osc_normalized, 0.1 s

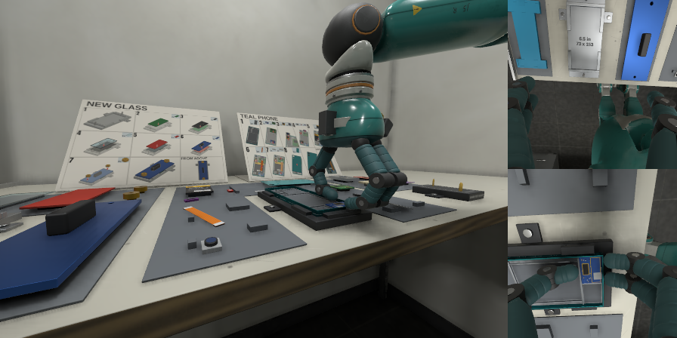R 359 -248 16, -1 0 -100, -100 0 1, 26, tips 0 -23 130, 12 20 131, -12 20 131. L 367 217 214, 0 0 -100, 0 -100 0, 126, tips 0 75 145, 12 -74 147, -12 -74 147. Base. Camera 178 -33 90, 93 -36 -8, -36 -93 0

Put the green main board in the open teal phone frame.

[0.000, 0.000, 0.005, 0.000, 0.000, 0.000, 0.59, 0.000, 0.000, 0.000, 0.000, 0.000, 0.000, 0.000, 0.000, 0.000, 0.000, 0.000, 0.000, 0.000, 0.000, 0.000, -1.00, 0.000, 0.000, 0.000, 0.000, 0.000, 0.000, 0.000, 0.000, 0.000, 0.000, 0.000, 0.000]
